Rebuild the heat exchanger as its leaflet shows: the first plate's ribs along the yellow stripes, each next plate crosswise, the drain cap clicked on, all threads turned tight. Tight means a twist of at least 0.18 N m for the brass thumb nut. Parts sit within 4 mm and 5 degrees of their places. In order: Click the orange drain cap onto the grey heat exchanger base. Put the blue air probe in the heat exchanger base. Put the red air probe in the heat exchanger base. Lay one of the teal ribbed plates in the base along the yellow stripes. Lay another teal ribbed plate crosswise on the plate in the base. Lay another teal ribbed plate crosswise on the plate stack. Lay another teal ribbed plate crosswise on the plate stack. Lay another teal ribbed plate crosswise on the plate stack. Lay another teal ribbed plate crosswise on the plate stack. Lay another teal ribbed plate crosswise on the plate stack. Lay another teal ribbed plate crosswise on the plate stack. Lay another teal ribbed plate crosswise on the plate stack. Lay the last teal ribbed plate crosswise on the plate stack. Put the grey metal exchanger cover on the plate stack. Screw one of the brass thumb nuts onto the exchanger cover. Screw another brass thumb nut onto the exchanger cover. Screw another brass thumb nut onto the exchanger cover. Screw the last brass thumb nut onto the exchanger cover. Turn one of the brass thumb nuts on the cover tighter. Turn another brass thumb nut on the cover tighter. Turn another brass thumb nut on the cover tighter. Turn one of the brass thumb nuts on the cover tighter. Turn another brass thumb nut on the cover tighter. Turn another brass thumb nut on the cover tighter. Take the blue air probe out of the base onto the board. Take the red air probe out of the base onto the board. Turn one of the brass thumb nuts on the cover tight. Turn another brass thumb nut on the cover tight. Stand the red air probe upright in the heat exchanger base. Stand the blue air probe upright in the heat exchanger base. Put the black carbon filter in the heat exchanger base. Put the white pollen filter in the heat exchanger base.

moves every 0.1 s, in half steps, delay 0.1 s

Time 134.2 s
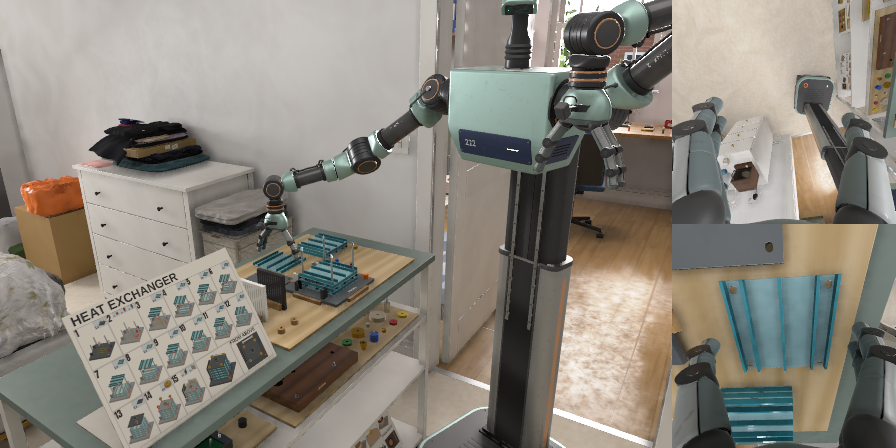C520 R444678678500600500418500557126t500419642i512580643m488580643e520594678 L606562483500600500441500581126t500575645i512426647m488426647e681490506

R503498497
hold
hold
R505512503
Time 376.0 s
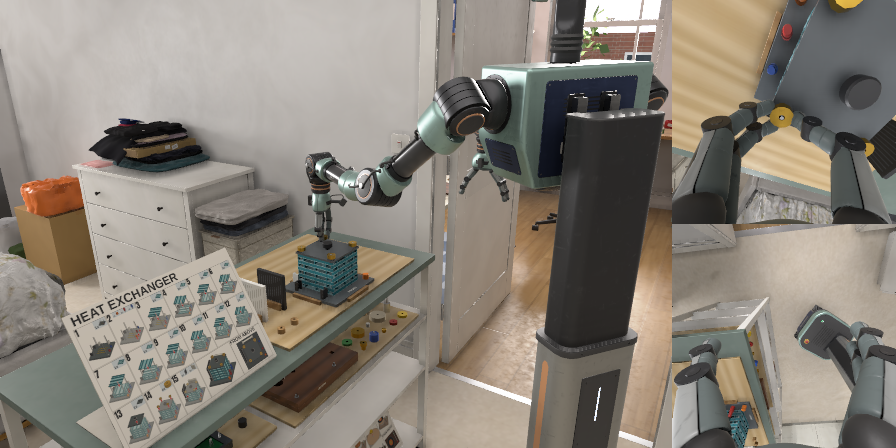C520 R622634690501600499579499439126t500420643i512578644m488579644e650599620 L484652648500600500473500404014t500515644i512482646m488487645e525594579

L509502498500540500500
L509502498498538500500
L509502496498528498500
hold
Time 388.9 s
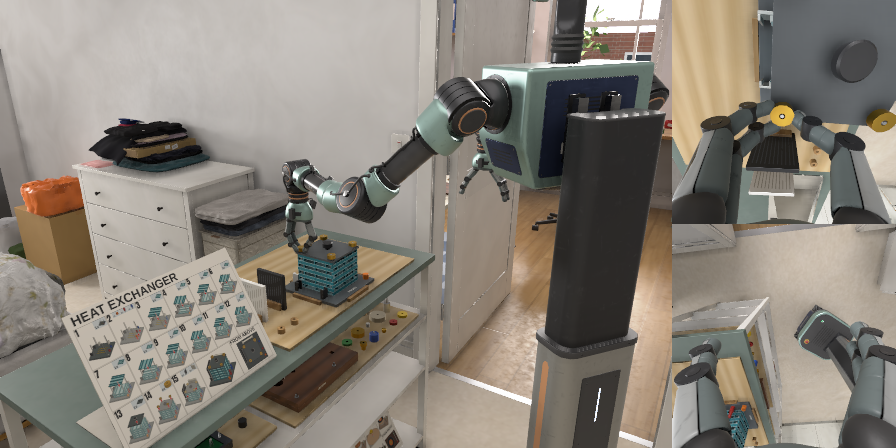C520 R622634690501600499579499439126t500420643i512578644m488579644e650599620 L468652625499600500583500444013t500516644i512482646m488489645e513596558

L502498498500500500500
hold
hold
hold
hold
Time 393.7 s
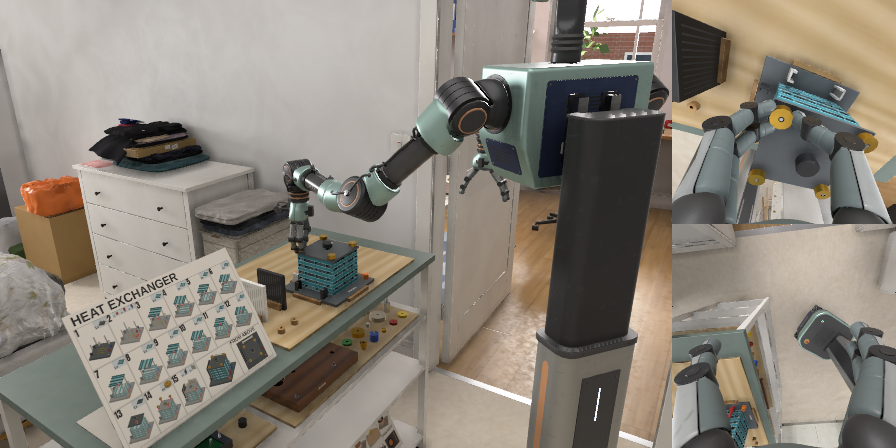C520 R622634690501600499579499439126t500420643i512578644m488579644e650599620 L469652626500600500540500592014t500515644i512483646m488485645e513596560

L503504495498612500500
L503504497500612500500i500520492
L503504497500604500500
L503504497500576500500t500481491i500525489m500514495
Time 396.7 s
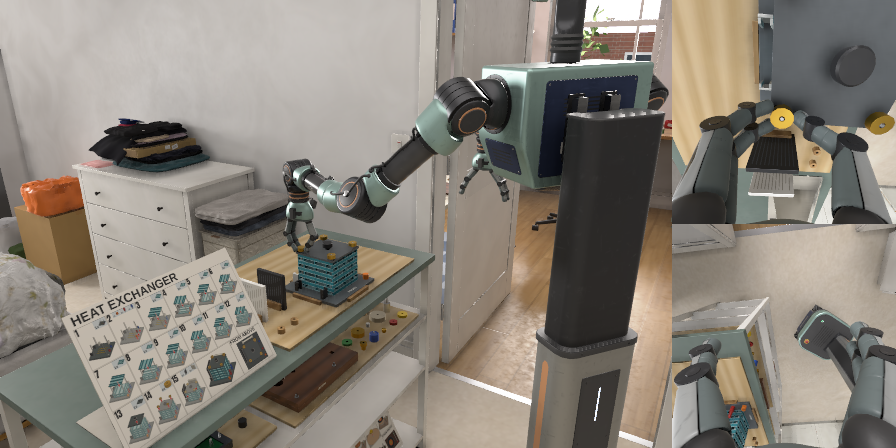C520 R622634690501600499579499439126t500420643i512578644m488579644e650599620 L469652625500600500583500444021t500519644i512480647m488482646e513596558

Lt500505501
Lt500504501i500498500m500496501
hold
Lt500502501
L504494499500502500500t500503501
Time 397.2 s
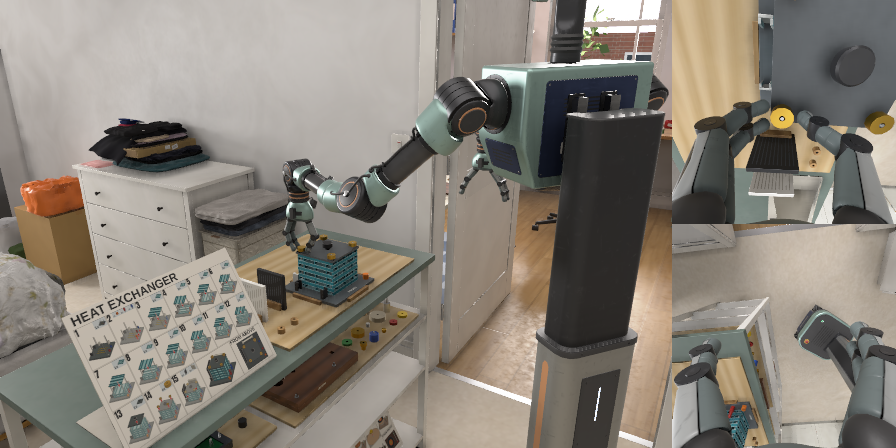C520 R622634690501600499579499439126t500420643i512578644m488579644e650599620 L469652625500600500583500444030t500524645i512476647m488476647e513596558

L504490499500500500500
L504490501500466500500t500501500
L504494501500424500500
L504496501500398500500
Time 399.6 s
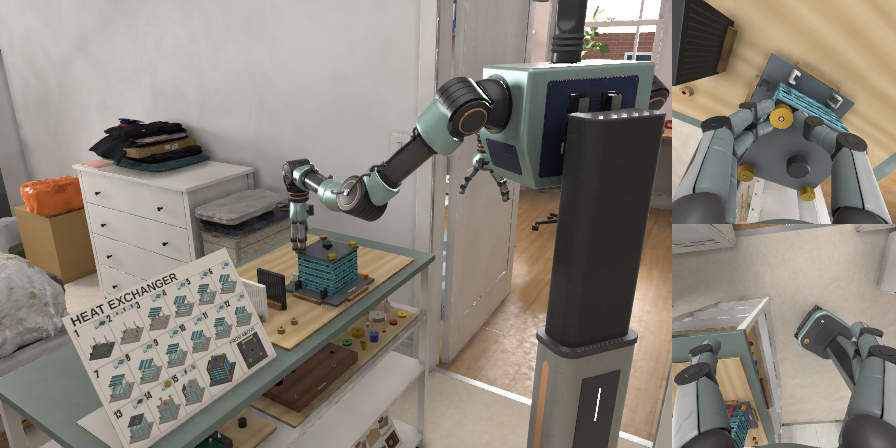C520 R622634690501600499579499439126t500420643i512578644m488579644e650599620 L469652626500600500516500599018t500517644i512482646m488482645e513595560

L503502497500536500500t500482492i500516494
L505502497500580502500t500481492i500517494m500515495
L505502497500604502500
L503504497500608500500
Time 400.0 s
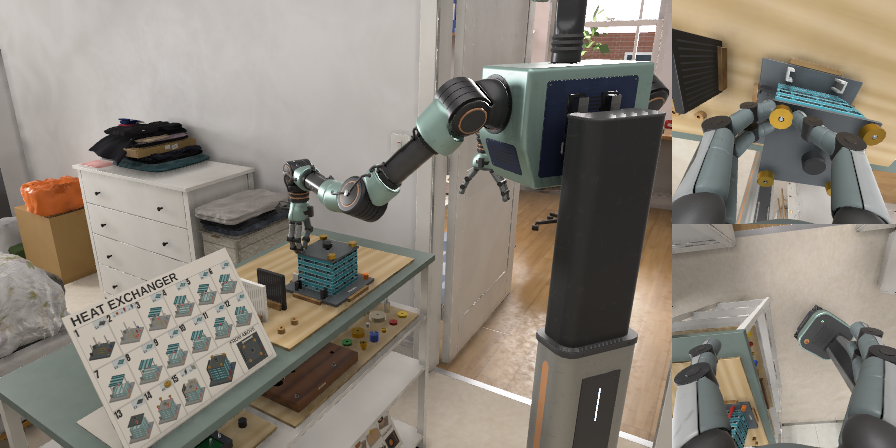C520 R622634690501600499579499439126t500420643i512578644m488579644e650599620 L469652626500600500552500586016t500516644i512483646m488483645e514596560

L503504497498610500500
L502504498500610500500i500521491m500512495
L502504502500612500500i500523491m500509497
L502504502500612498500i500526490
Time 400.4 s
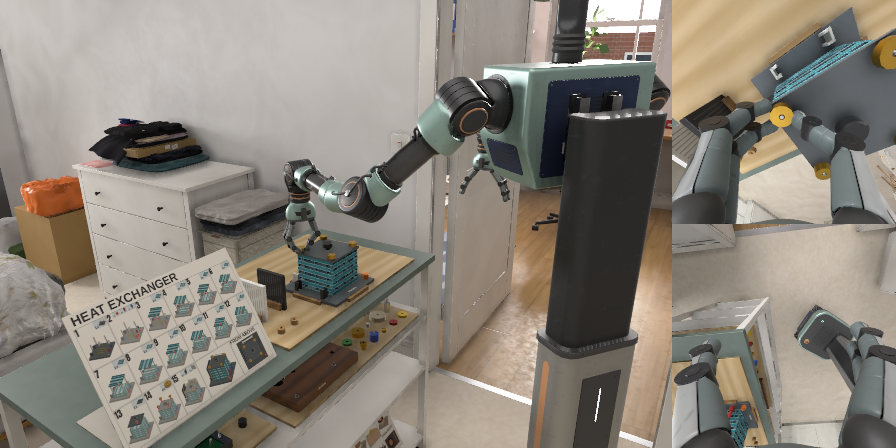C520 R622634690501600500579499439126t500420643i512578644m488579644e650599620 L469652625500600500597500523015t500515644i512480647m488486645e514596559

L502504500500612500500i500521491m500511496
L502504500500608500500
L502504500500576500500
L503504503500534500500
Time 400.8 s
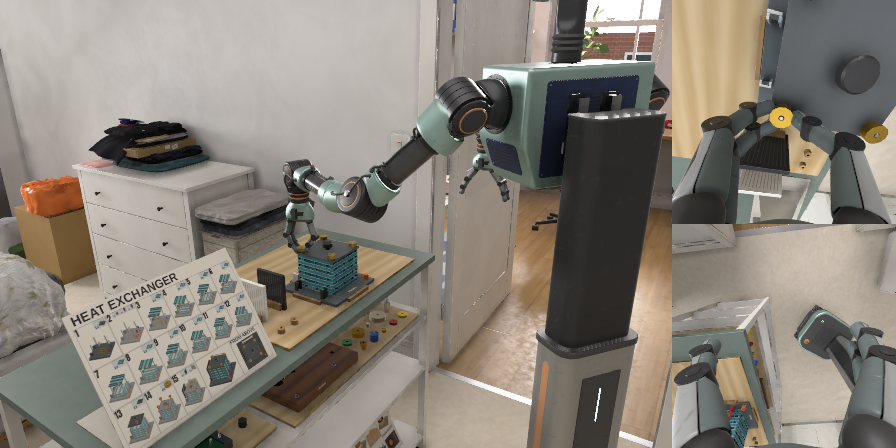C520 R622634690501600500579499439126t500420643i512578644m488579644e650599620 L469652625500600500586500449014t500515644i512482647m488486645e513596559

hold
hold
L502498500500500500500
hold
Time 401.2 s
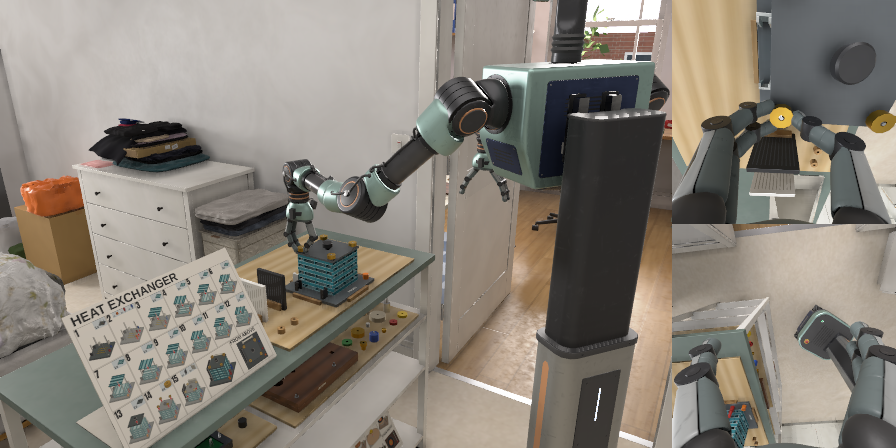C520 R622634690501600500579499439126t500420643i512578644m488579644e650599620 L469652625500600500582500443014t500515644i512482647m488486645e513596559

hold
hold
L502496498500500500500
hold
hold
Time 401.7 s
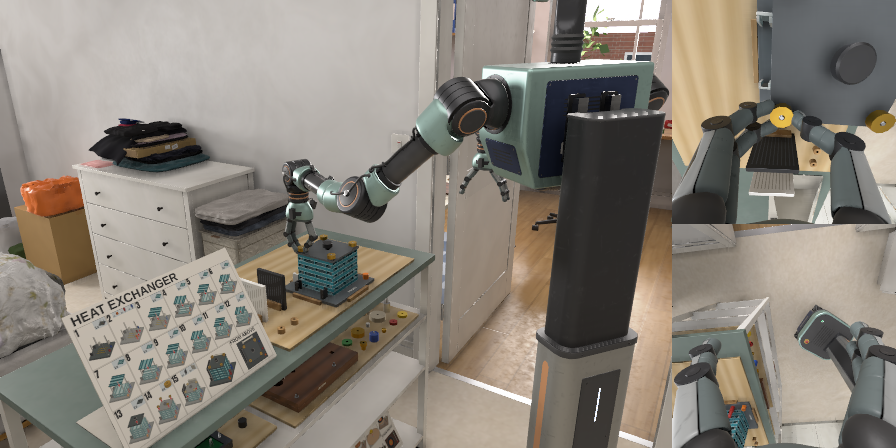C520 R622634690501600499579499439126t500420643i512578644m488579644e650599620 L469652625500600499583499444014t500515644i512482647m488486645e513595559

hold
L502496498500500500500
hold
hold
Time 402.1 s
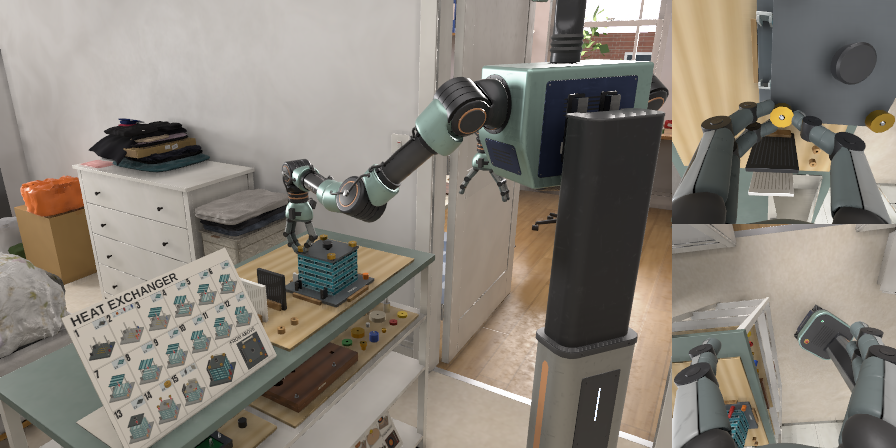C520 R622634690501600499579499439126t500420643i512578644m488579644e650599620 L469652625501600499583499444014t500515644i512482647m488486645e513595559

Lm500509496
Lt500484492i500519492m500508497
Lt500492497i500509497m500504499
Lt500501500i500499500m500499500
Lt500502500i500498500m500498500
Lt500503500i500497500m500497500
Lt500503500i500497500m500496500
Lt500505501i500496500m500494501
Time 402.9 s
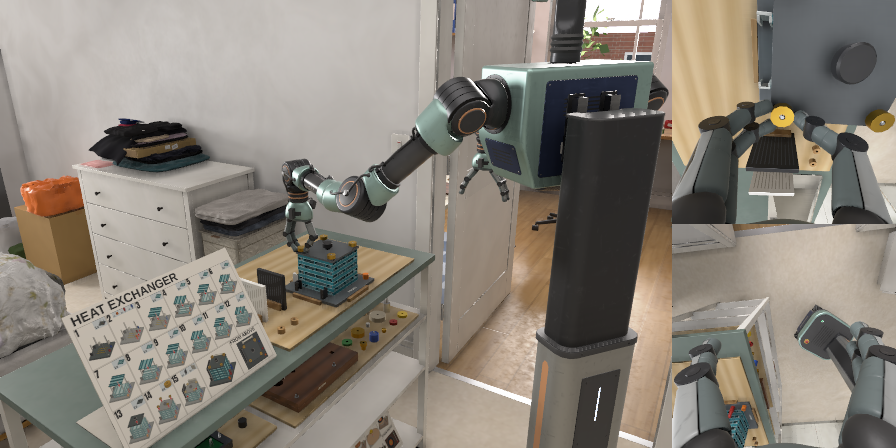C520 R622634690501600499579499439126t500420643i512578644m488579644e650599620 L469652625501600499583499444020t500519644i512479647m488484645e513595559

L505498497t500505501m500494501
hold
Lt500503501m500497501
Lt500503501
L504494499502502500500
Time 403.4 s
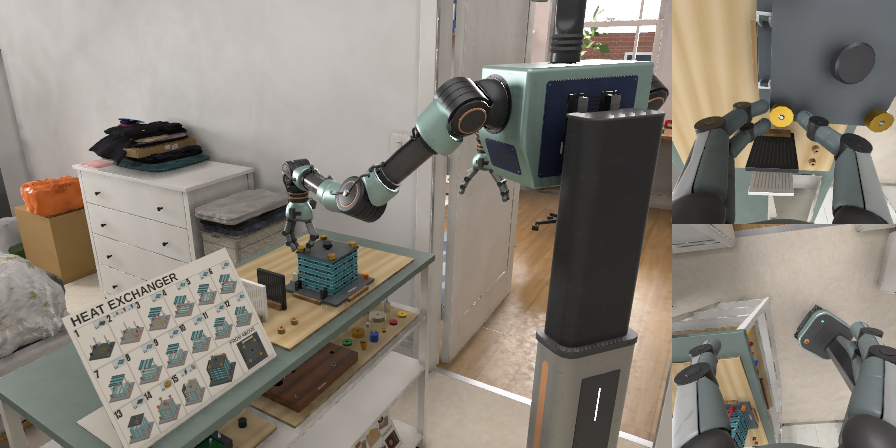C520 R622634690501600499579499439126t500420643i512578644m488579644e650599620 L469652625500600499583499444030t500523645i512476647m488477646e513595559

L506490501502504500500t500503500
L503490503502532502500t500501500
L502492500502572502500
L502496498500594500500t500499500
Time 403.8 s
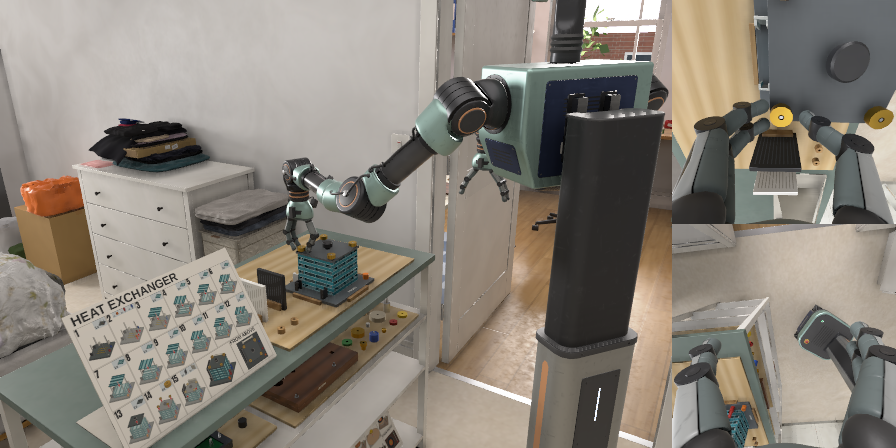C520 R622634690501600499579499439126t500420643i512578644m488579644e650599620 L469651625500600500577500436033t500526646i512476647m488477647e513596558

L502498498500598500500
L502498498500598500500
L500496498500598500500
L500498498500600500500
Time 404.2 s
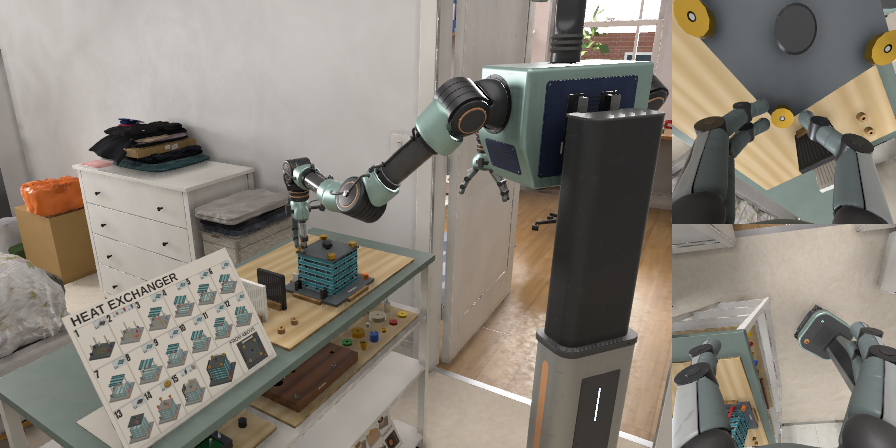C520 R622634690501600499579499439126t500420643i512578644m488579644e650599620 L469651625500600500516500401032t500525646i512476647m488477647e513596558

L500500498500600500500
L502504498500570500500
L502508498500528500500
L503508497500506500500
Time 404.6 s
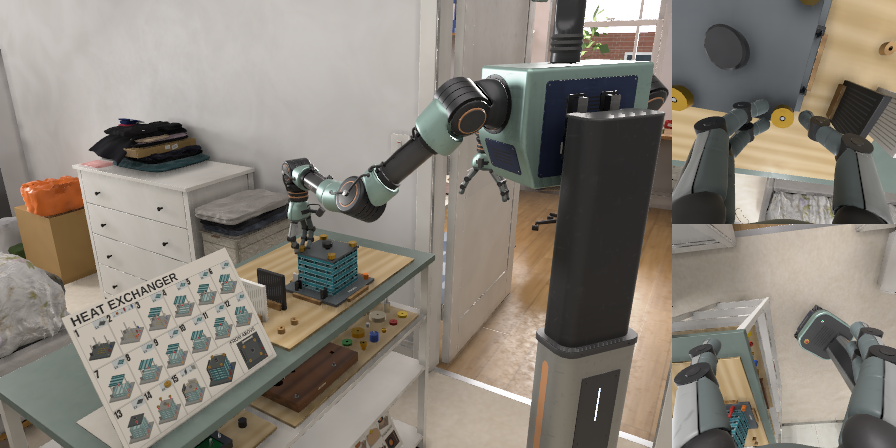C520 R622634690501600499579499439126t500420643i512578644m488579644e650599620 L468652625500600500452500413032t500525646i512476647m488477647e513595559

Lm500499500
L503506497
hold
Lt500498500i500501501m500500501
Lt500490500i500509501m500509501
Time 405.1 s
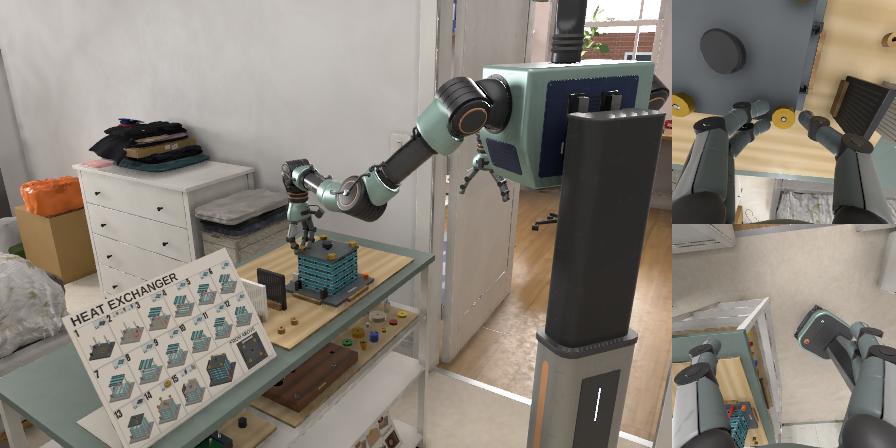C520 R622634690501600499579499439126t500420643i512578644m488579644e650599620 L469652626500600501449501414031t500525646i512476646m488477646e513595559

Lt500488500i500511501m500510501
L501506494t500496499i500503499m500503499
L501508494498500502500t500491495i500505497m500505497
L501506496498530502500t500485492i500509495m500508495
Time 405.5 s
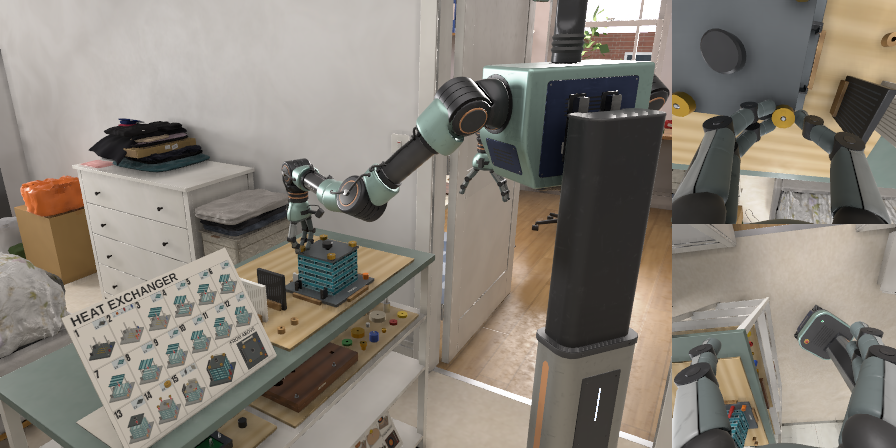C520 R622634690501600499579499439126t500420643i512578644m488579644e650599620 L468652626500600501449501414019t500519646i512482646m488483646e513595559

L500504498500572500500t500482491i500513495m500512495
L502504498500596500500t500482492i500513496m500512496
L502502498500602502500i500513496m500512496
L502502498500574502500t500481492i500514496m500513496
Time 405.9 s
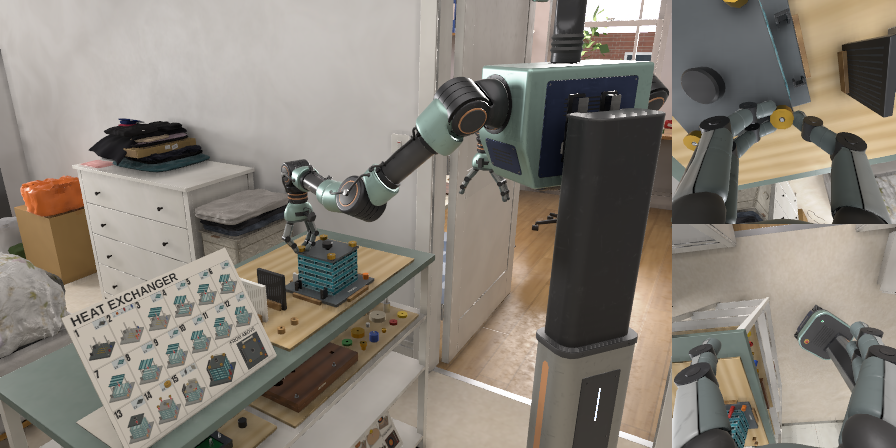C520 R622634690501600499579499439126t500420643i512578644m488579644e650599620 L468652626500600501412500453014t500516644i512484645m488485645e513595559

L502502498498530500500
hold
hold
L502498498500500500500
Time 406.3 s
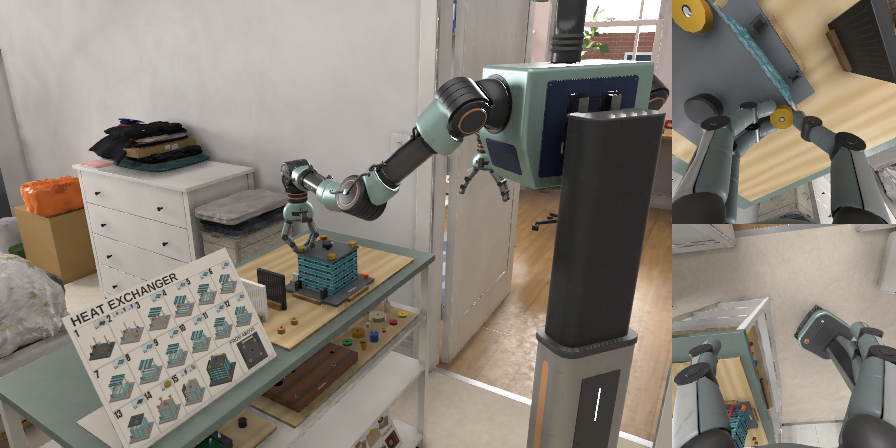C520 R622634690501600499579499439126t500420643i512578644m488579644e650599620 L468652626501600500403501475014t500516644i512484645m488486645e513595560

hold
hold
hold
L502498498500500500500
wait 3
Lt500484493i500513495m500512495
Lt500493497i500505498m500505498
Lt500501500i500499500m500499500
Lt500502500i500498500m500498500
Lt500503500i500497500m500497500
Lt500503500i500496500m500496500
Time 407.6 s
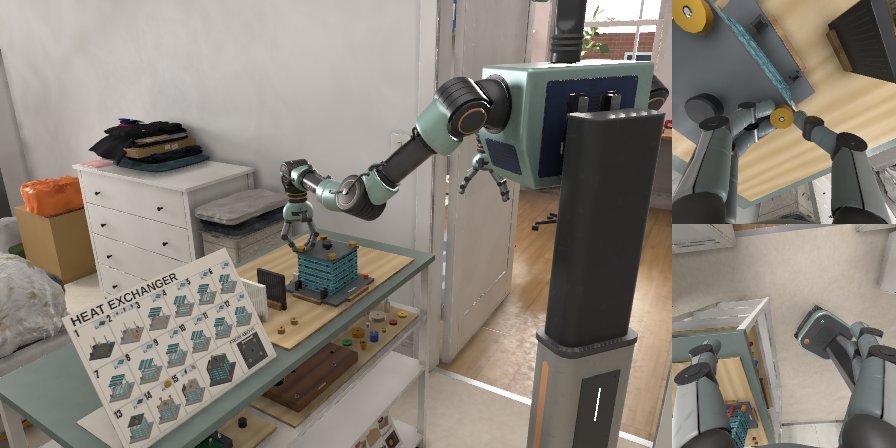C520 R622634690501600499579499439126t500420643i512578644m488579644e650599620 L468652626501600500403501475019t500518644i512481645m488483645e513595560

Lt500503500m500496500
Li500497500
L504496499i500497501m500497501
L504490499
L505482497500498502500t500501500i500499500
L509466498500484502500t500502500i500500501m500498500
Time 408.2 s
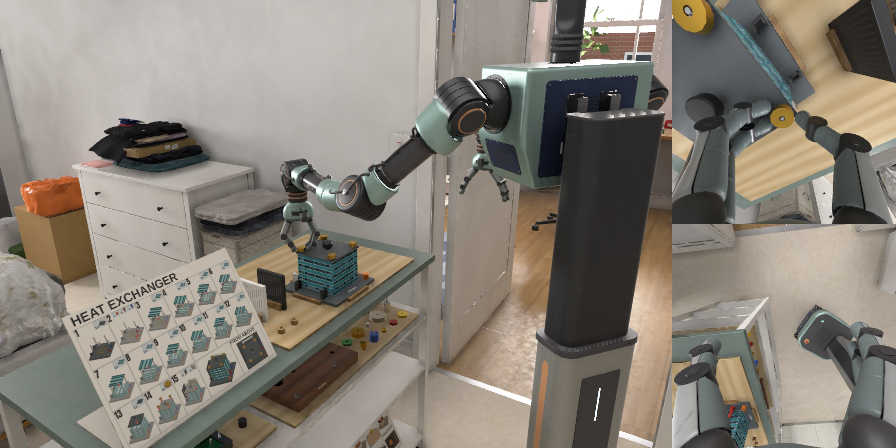C520 R622634690501600499579499439126t500420643i512578644m488579644e650599620 L468652626501600500403501475026t500521645i512477646m488479646e513595560

L516452500502464502500t500503501i500500501
L526454502500436500500i500499501m500498501
L534468503500414500500
L540480505500402500500t500501500
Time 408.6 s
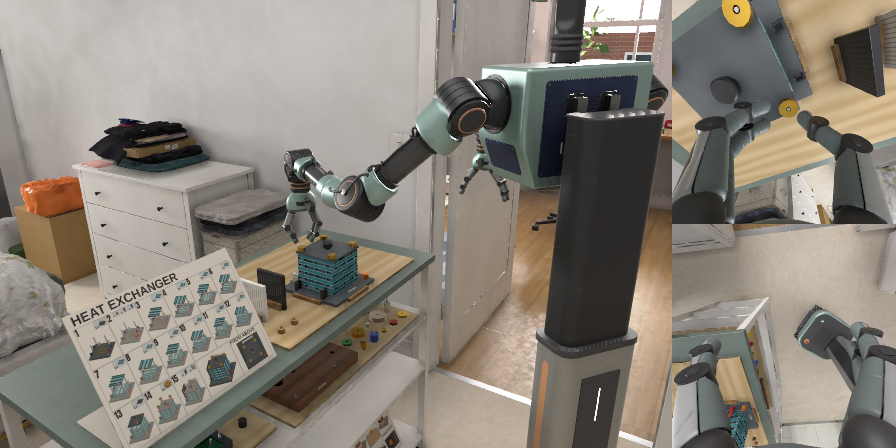C520 R622634690501600499579499439126t500420643i512578644m488579644e650599620 L471644626500600500413500450030t500524645i512477647m488477646e512595558

L542488505500396500500
L542494505500394500500
L542498505500396500500
L542498505500394498500
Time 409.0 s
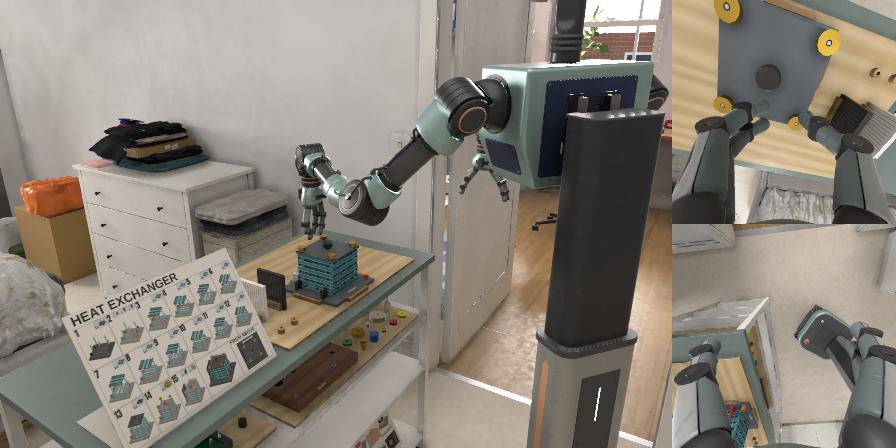C520 R622634690501600499579499439126t500420643i512578644m488579644e650599620 L479641628499600500471500404031t500525645i512477647m488476647e515598557

L540498505500396498500
L540500505500394500500
L540500505500394500500
L540500505500394500500
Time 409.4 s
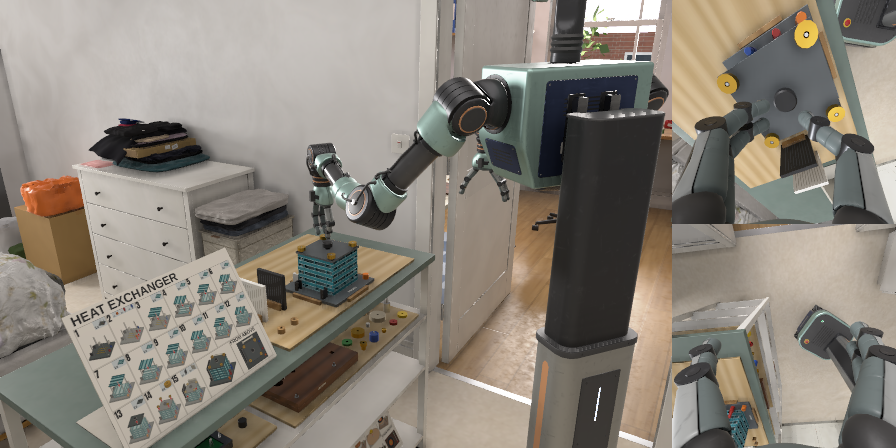C520 R622634690501600499579499439126t500420643i512578644m488579644e650599620 L488641629500600500548500412031t500525645i512477647m488476647e519601558

L540498505500396500500
L542500505500394500500
L540500505500396500500
L540502505500396500500
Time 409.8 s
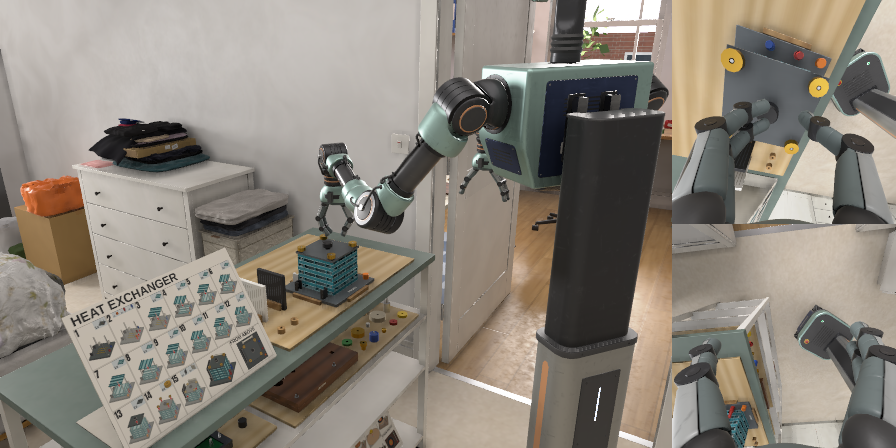C520 R622634690501600499579499439126t500420643i512578644m488579644e650599620 L496642631500600500596500473031t500525645i512477647m488476647e524604559

L540506505500396500500
L538514504500396500500
L536524504500394500500
L528532504502412500500
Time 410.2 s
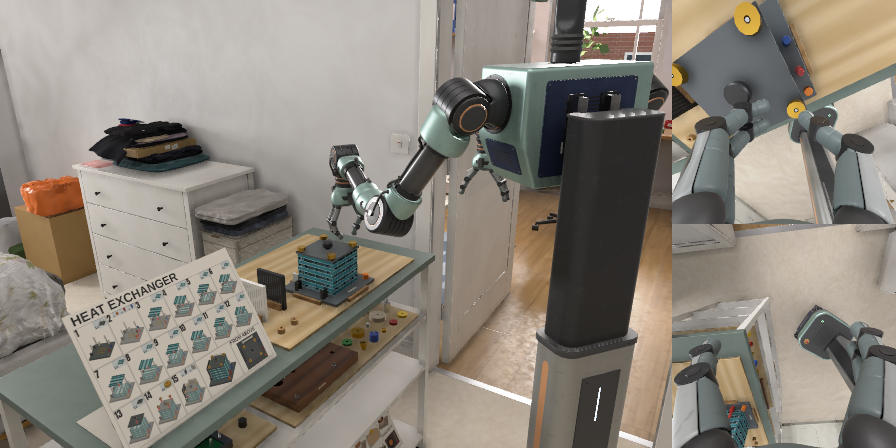C520 R622634690501600499579499439126t500420643i512578644m488579644e650599620 L504644632500600500587500549031t500525645i512477647m488476647e530607560

L516536501500434500500
L508530500500460500500
L505520497
L503510497
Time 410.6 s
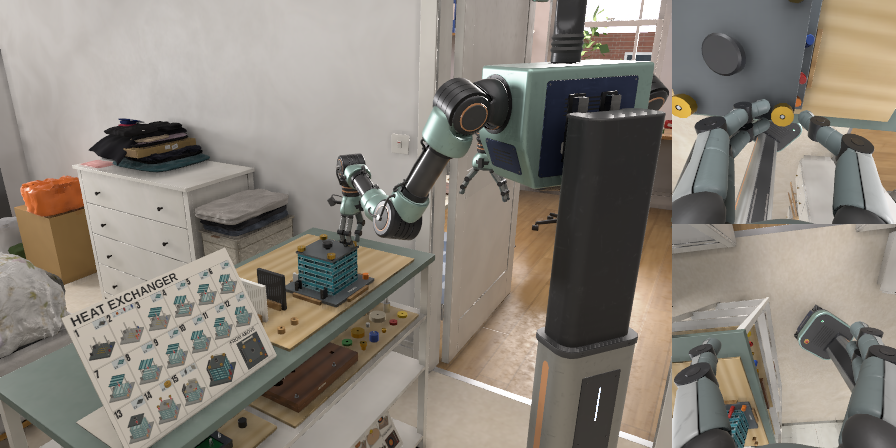C520 R622634690501600499579499439126t500420643i512578644m488579644e650599620 L508651633500600500552500586031t500525645i512477647m488476647e535610559

hold
L502506498
Li500498500
Lt500499500i500501500m500501500
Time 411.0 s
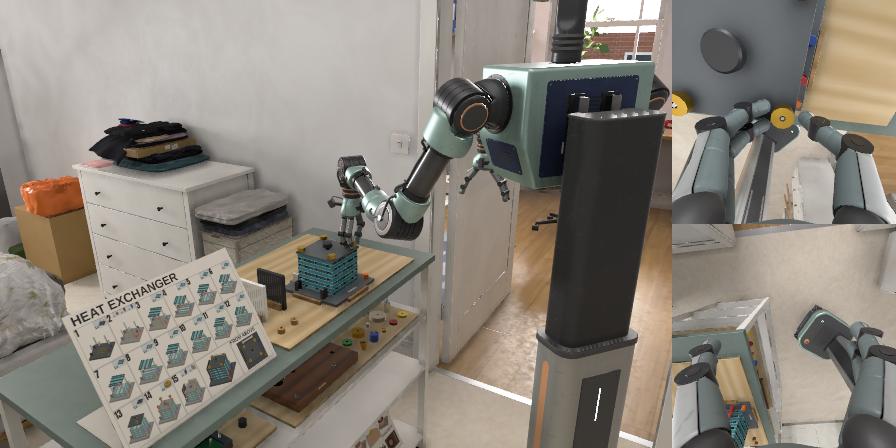C520 R622634690501600499579499439126t500420643i512578644m488579644e650599620 L508652633500600500551500586031t500525645i512477646m488477646e535610559

Lt500490500i500509500m500509500
Lt500497499i500501500m500502500
Lt500490497i500508498m500508498
Lt500483493i500514496m500514496
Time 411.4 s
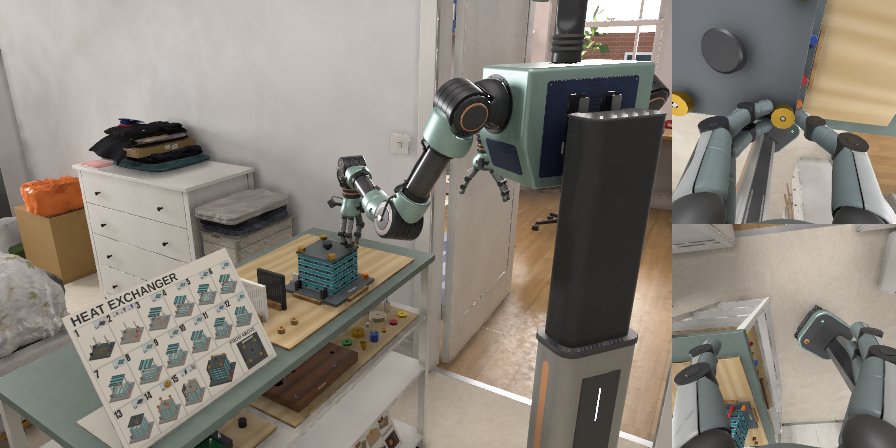C520 R622634690501600499579499439126t500420643i512578644m488579644e650599620 L508652633499600500551500586022t500519645i512481646m488480646e535610560

Lt500479490i500517494m500518494
Lt500481492i500517495m500513496
L503504497500532500500t500481491
L503504497500572500500
